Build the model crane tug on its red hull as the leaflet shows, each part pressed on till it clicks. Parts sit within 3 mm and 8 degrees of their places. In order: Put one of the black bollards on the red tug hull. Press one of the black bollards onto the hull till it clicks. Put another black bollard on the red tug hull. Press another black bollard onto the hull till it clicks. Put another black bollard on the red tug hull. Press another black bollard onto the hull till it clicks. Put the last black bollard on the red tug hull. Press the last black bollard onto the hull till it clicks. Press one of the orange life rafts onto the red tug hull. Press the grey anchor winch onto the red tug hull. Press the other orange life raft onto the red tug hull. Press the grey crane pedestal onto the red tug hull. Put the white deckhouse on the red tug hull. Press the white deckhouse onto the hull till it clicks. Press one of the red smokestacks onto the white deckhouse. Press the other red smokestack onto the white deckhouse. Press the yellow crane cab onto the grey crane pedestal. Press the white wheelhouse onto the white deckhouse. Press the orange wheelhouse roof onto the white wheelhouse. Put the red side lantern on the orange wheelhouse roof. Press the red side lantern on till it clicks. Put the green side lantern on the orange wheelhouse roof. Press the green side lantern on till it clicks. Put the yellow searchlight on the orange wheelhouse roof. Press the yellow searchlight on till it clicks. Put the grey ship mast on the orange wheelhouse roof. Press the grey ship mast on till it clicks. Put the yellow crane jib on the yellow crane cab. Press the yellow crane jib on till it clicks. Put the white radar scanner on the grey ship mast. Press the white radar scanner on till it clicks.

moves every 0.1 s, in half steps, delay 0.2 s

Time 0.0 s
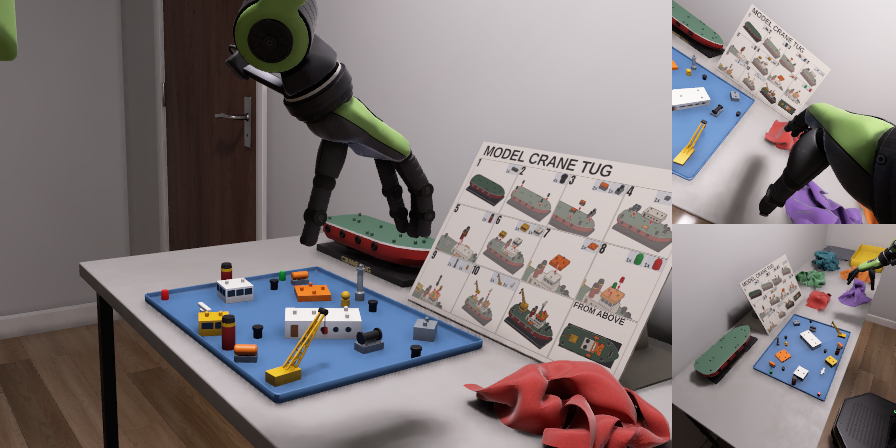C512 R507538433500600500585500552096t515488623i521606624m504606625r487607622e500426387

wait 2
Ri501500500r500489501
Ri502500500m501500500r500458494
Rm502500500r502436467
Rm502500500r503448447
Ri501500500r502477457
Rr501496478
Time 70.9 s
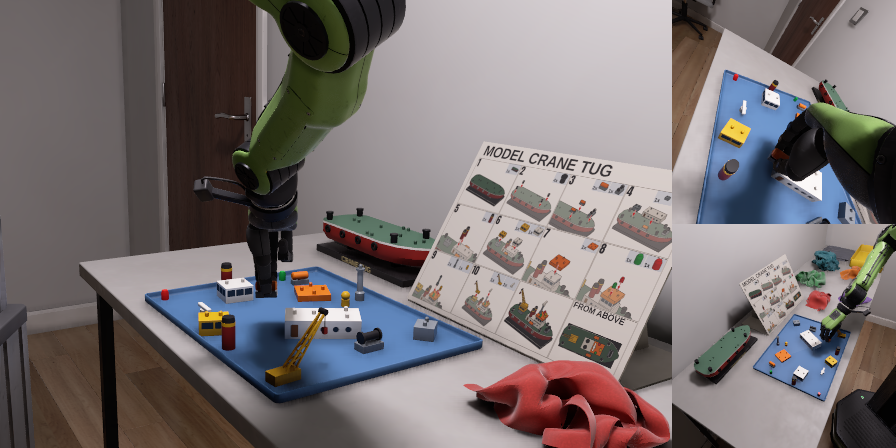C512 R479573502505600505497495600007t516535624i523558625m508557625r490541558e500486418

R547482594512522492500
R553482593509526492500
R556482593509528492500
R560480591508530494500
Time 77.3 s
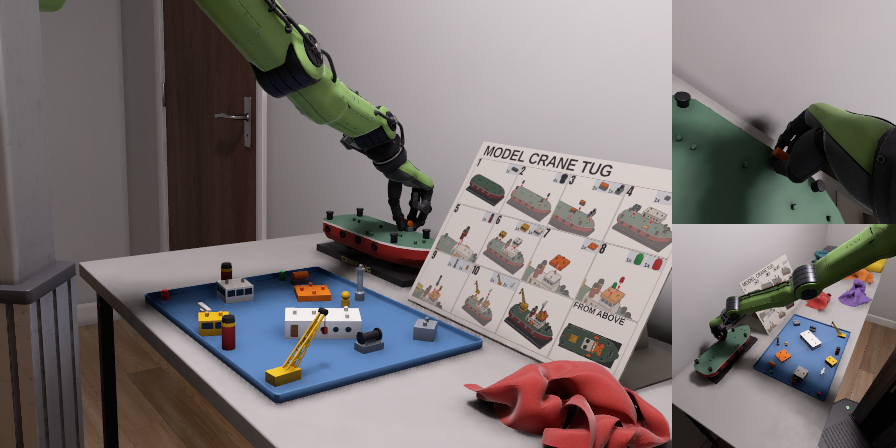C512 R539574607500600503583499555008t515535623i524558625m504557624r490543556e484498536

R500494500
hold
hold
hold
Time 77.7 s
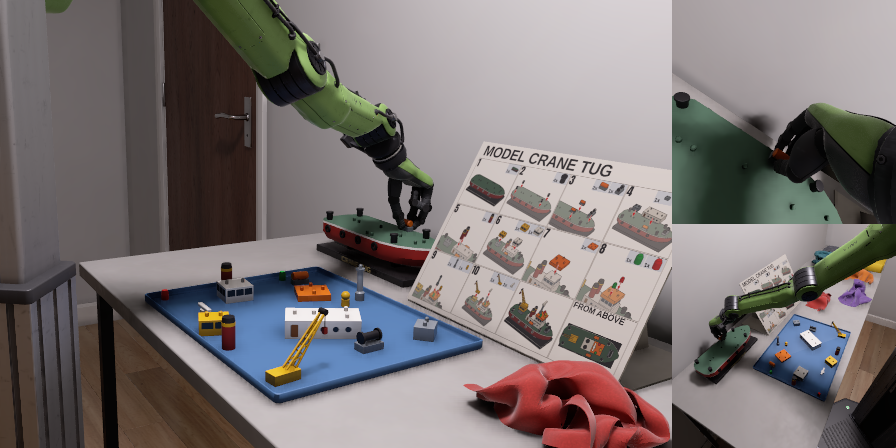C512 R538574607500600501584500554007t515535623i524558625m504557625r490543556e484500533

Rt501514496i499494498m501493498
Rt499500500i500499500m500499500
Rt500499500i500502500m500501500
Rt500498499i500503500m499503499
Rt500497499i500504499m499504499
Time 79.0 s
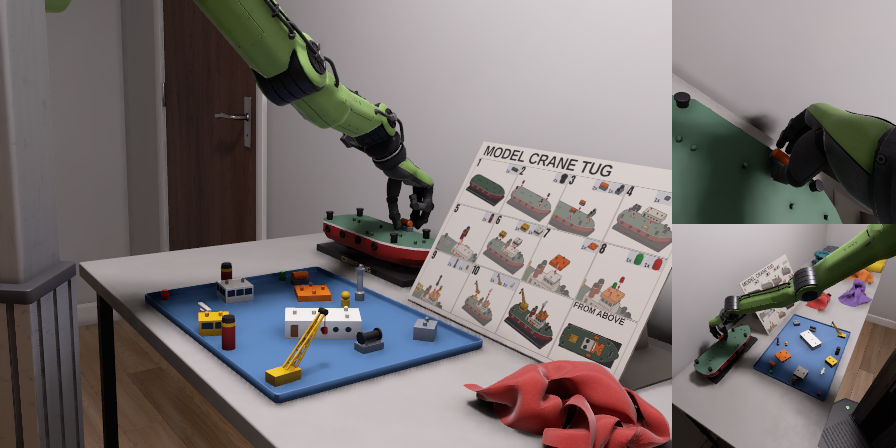C512 R538574607500600501584500554026t515526624i524567625m506568625r490540564e484500533

R497424486498510496500
R497430470498518499500
R497454451498528503500
R496478439500536504500
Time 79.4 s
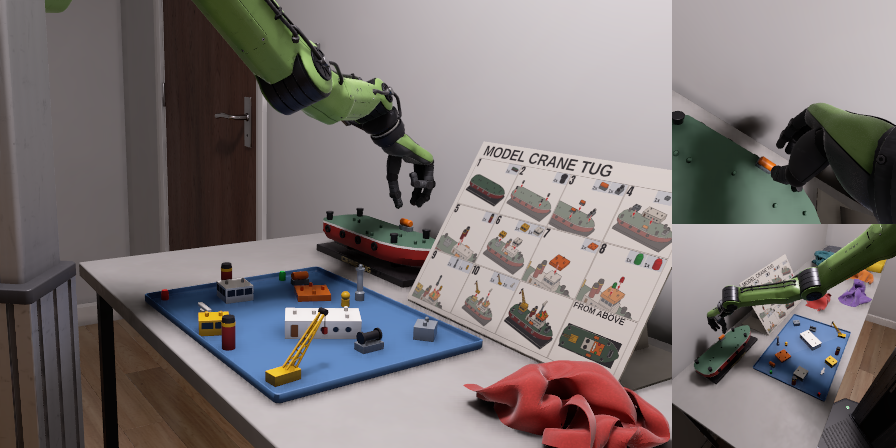C512 R538560605503600500587498550026t515526624i524567625m506568625r490540566e486503527

R495490433500538504500
R491498431500538504500
R488502429501538503500
R483506426499538502500
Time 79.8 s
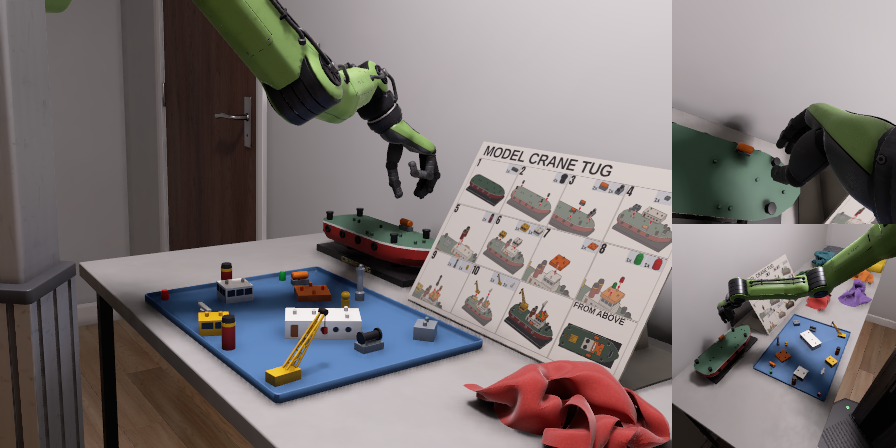C512 R537556593500600499596500527026t515526624i524567625m506568625r490540566e489505516

R479506424500538500500
R475508423500538500500
R471512421498536499500
R468514419498536499500
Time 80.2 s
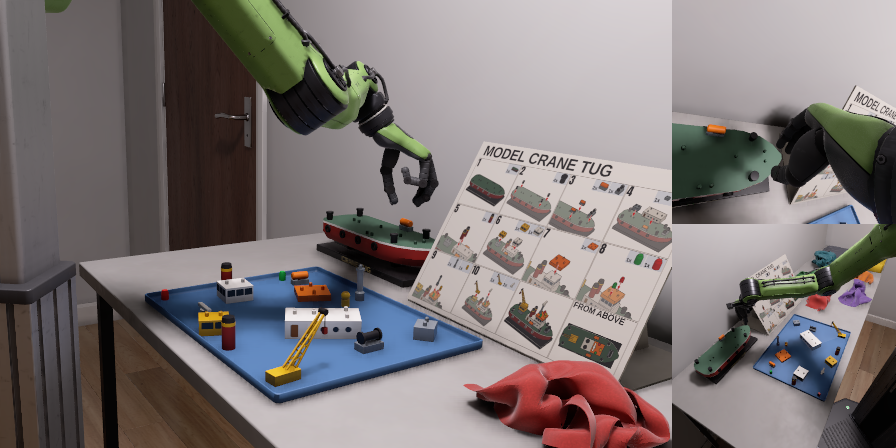C512 R534556577499600501600501500026t515526624i524567625m506568625r490540566e491508505

R465516417499538497500
R461518415499538497500
R458522413498538496500
R453526409498538496500
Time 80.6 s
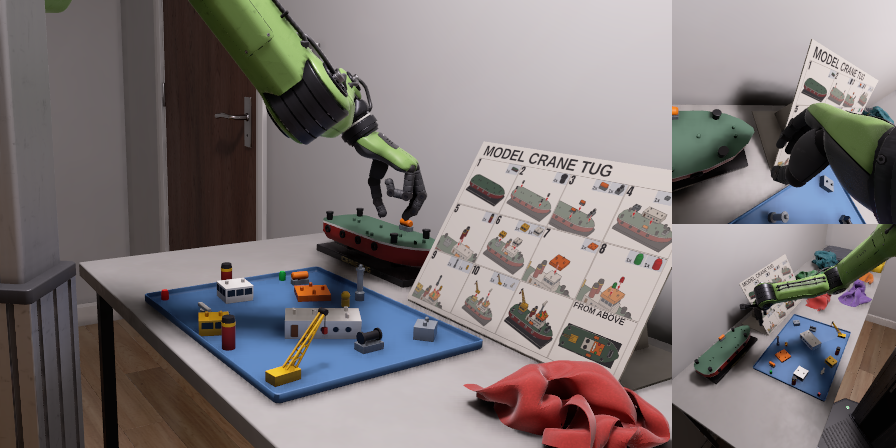C512 R527559560501600501596499473026t515526624i524567625m506568625r490540566e491509494

R451528408498536496500
R450532410498536496500
R450538414498538496500
R458544431498534499500
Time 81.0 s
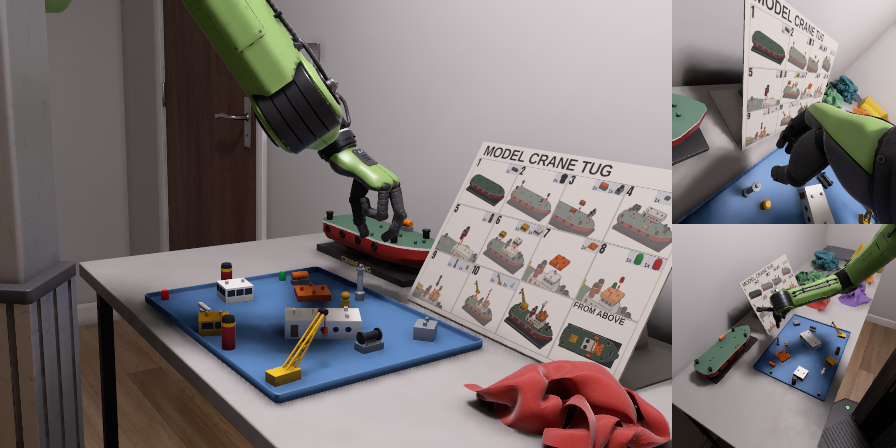C512 R518564541504600499586496449026t515526624i524567625m506568625r490540566e489511482

R471548456500528500500
R485540479500518500500
R494522494499508502500
hold
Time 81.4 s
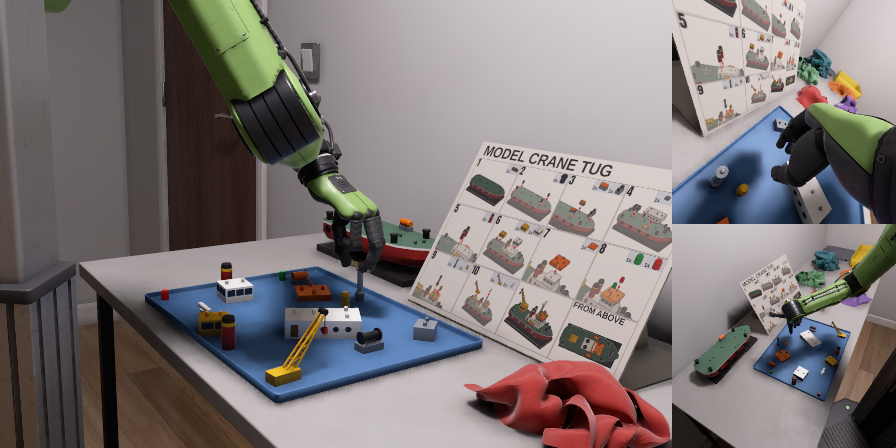C512 R510574528505600498572495430026t515526624i524567625m506568625r490540566e483514474

hold
hold
hold
hold
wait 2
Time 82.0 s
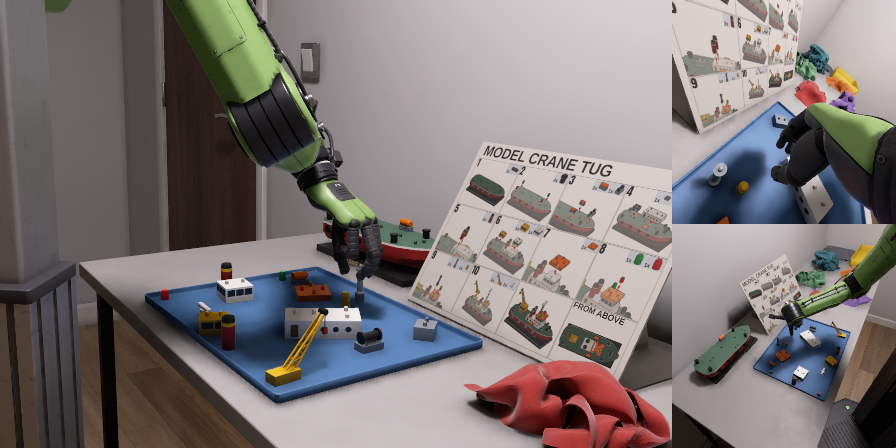C512 R510575528505600498571495429026t515526624i524567625m506568625r490540566e482515475

B496500495
B487500481
B474501464
B466501453
B466501455
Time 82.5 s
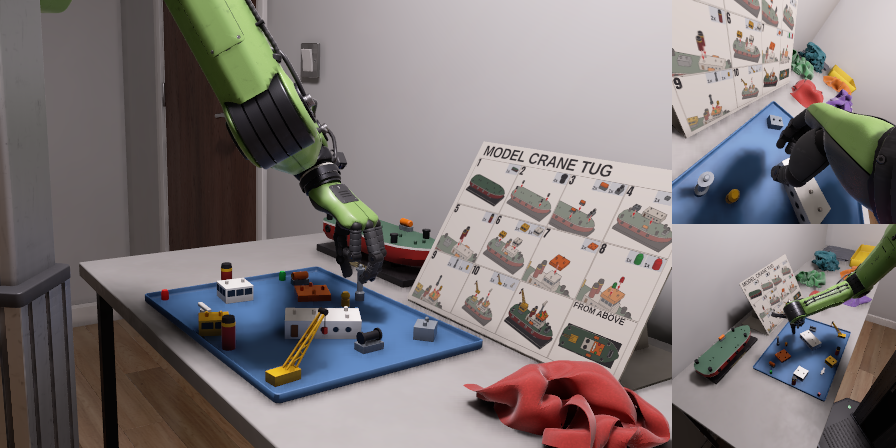C512 R511575521505600497568495427026t515526624i524567625m506568625r490540566e481515471

B475501466
B488500484
hold
hold
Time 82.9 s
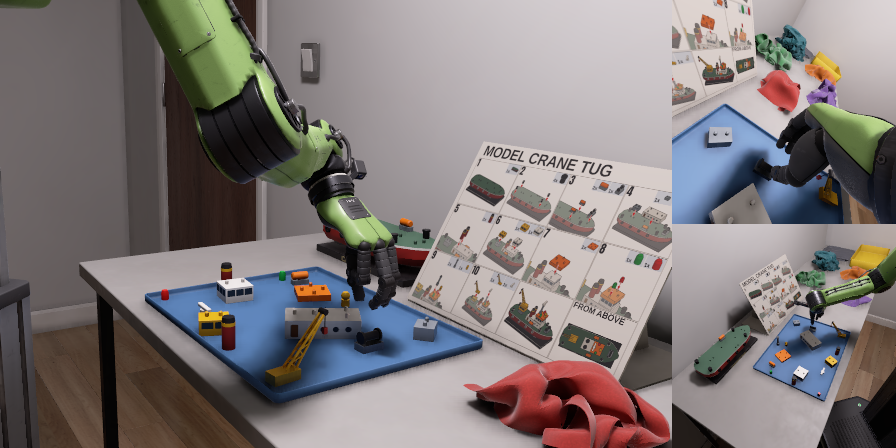C512 R514575493504600498559496419026t515526624i524567625m506568625r490540566e478515447

R501500503
hold
hold
hold
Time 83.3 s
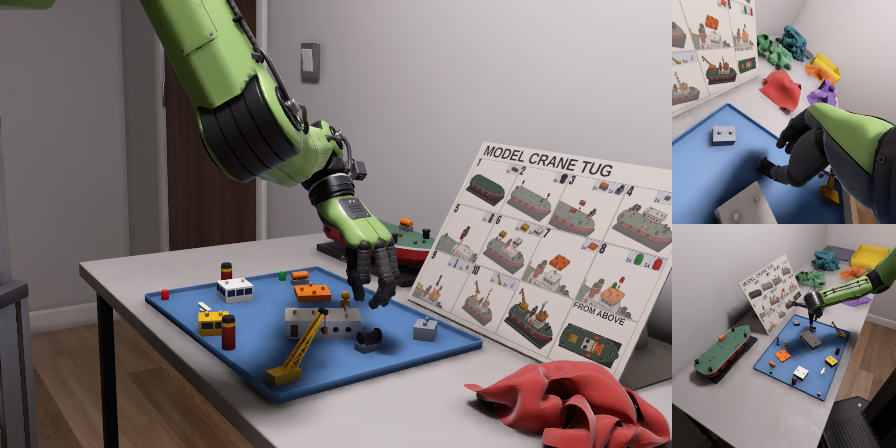C512 R514575495504600497559495420026t515526624i524567625m506568625r490540566e478515447

hold
R503524497501500503500
R504548491
R502556490502502505500
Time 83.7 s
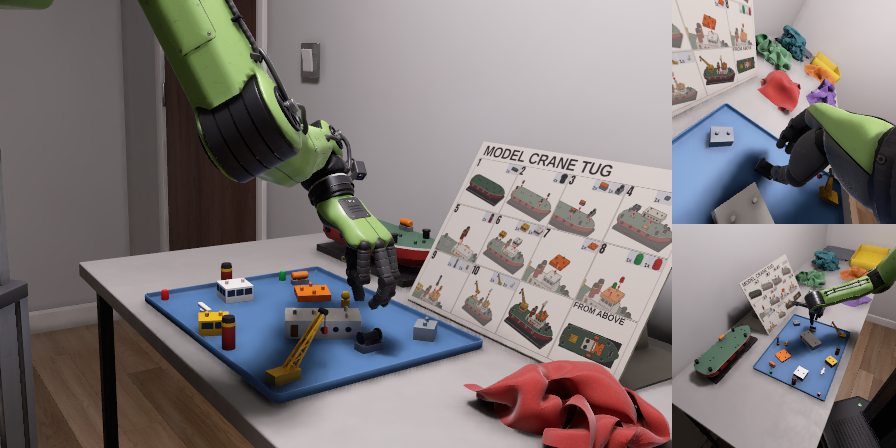C512 R514575495504600497559495419026t515526624i524567625m506568625r490540566e478515446

R502548496503502503500
R501536498503500503500
R500524500
R500512500
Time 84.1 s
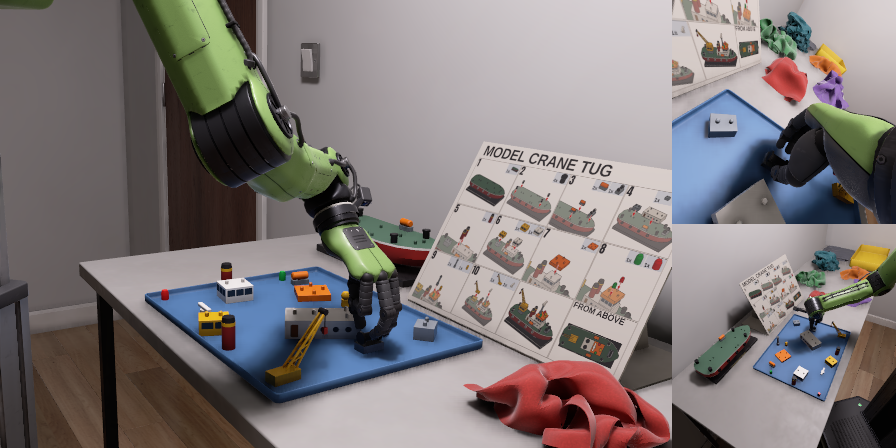C512 R515586493501600499558498419026t515526624i524567625m506568625r490540566e476516448

R500504500
hold
hold
Rt500505500i500496500m500495500
hold
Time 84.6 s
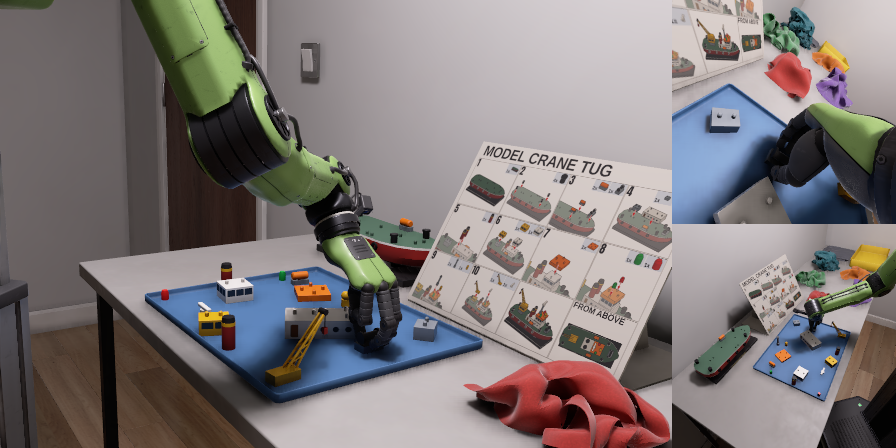C512 R515589493500600499559499419026t515526624i524567625m506568625r490540566e475517448

Ri500496500m500495500
Rt500504500i500496500m500495500
Rt500504500i500496500m500495500
Ri500496500m500495500
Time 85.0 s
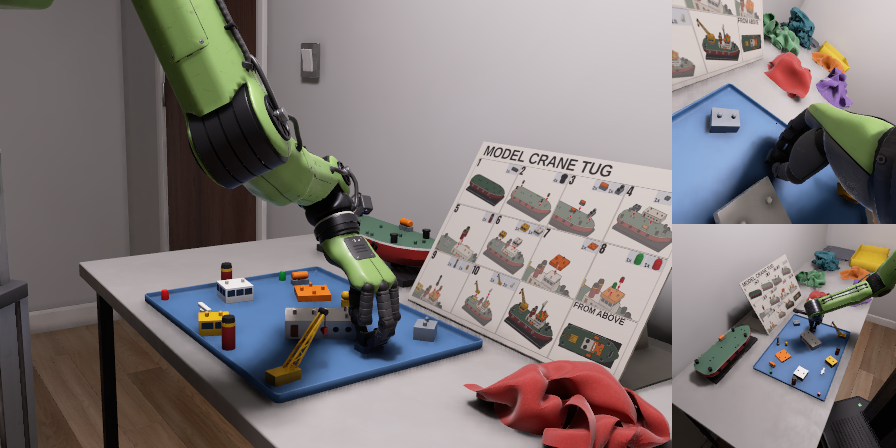C512 R514589493500600499559499419017t515531624i524563625m506563625r490540566e475517448

Rt500504500i500495500m500495500
Rt499500500i499500500m500494500
Ri500501500m500494500
Rm500493499
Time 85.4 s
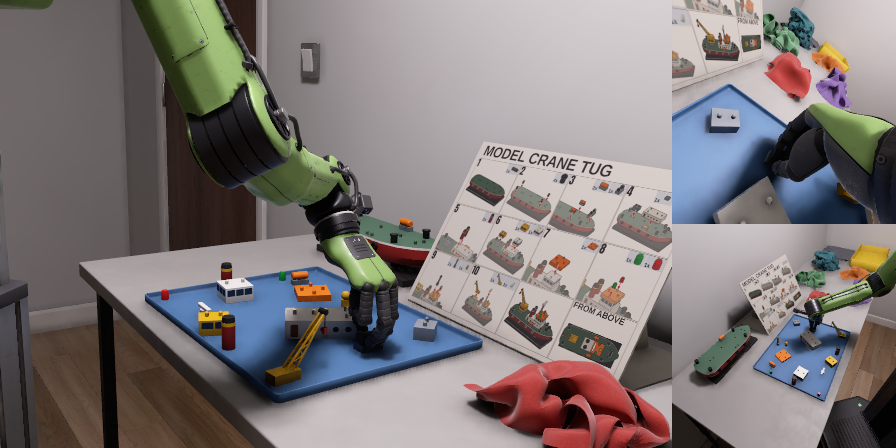C512 R515588493500600499559499419011t515532625i524559626m506558626r490540566e475517448

Rt500508498i500497499m500496497
Rt501517495i499492498m500493496r500500498
Rt502525491i498488496m499490493r500500497
Rt502525491m499487493
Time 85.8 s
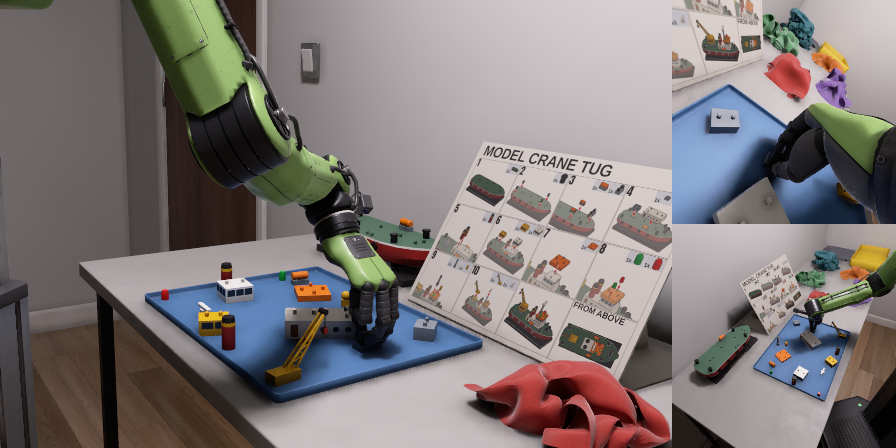C512 R515588493500600499559499419011t515531625i524559625m506556626r490540566e475517448

R500490500m499486492r500500497
R500472500499498497500r500500497
R510450507498496495500t503522492m498484492
R523434518496494494500m497483491r500500497
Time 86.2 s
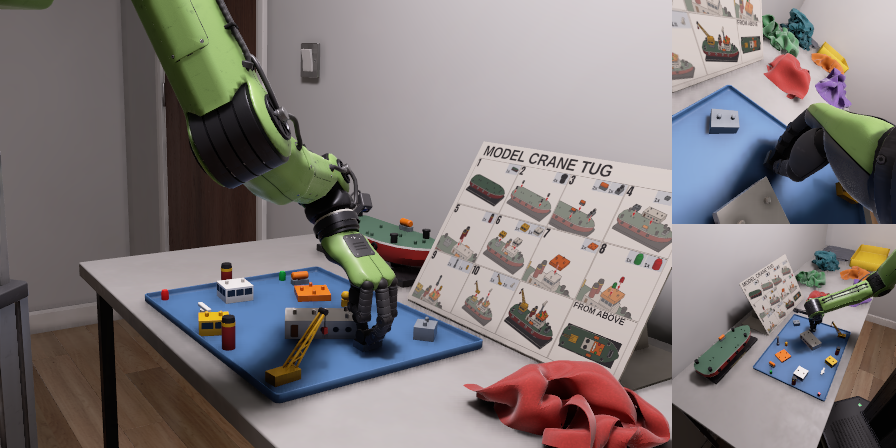C512 R514587493501600499559499419007t515535624i523556624m508558627r490540562e475517448

R540430528495496491500
R555436534495500491500
R567446537495504491500r500501498
R572454535495508491500
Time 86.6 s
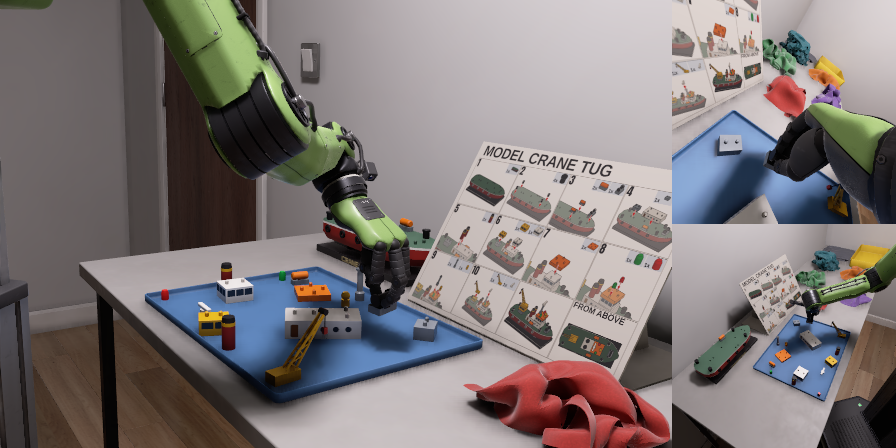C512 R520574497506600496561493421007t514535624i523555624m509558627r490540559e480514449

R564462528496510494500
R552472520498510495500r500501499
R534482512499508497500
R515492504
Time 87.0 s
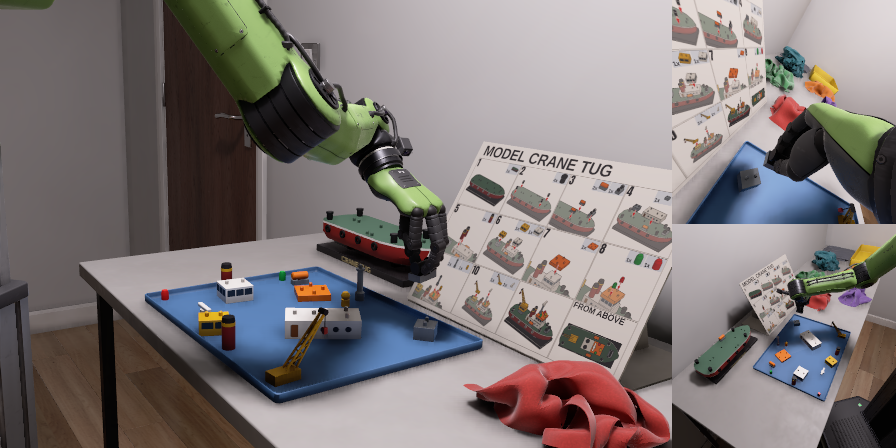C512 R536564504511599493555488417007t514535624i523555624m509558627r490542557e489510461

Rt505521492i499493497m496482490r500501499
hold
hold
B502500505
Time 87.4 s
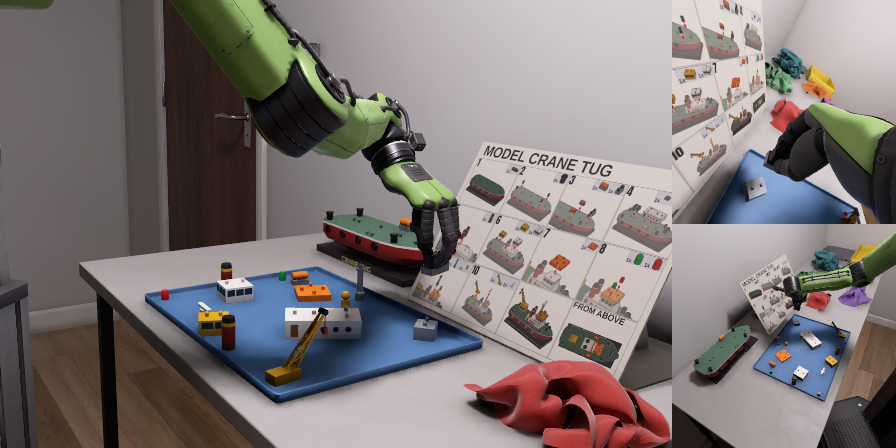C512 R538564505511599492554488417007t515535624i524556624m508558627r490543556e490510462

B507500517
B514500534
R499500506 B520501551
B526502563
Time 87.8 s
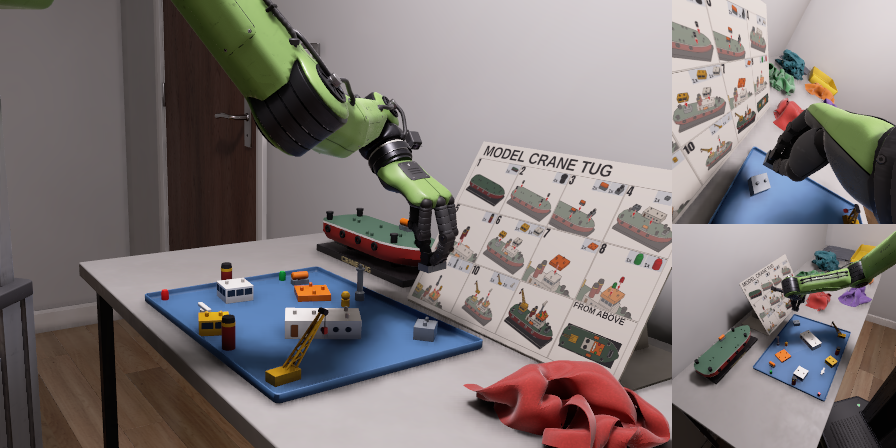C512 R537563510511599493556488418007t516535624i524556625m508558627r490543556e490510465

B529502570
R498498503 B529502569
B526502565
R500498497 B522501554
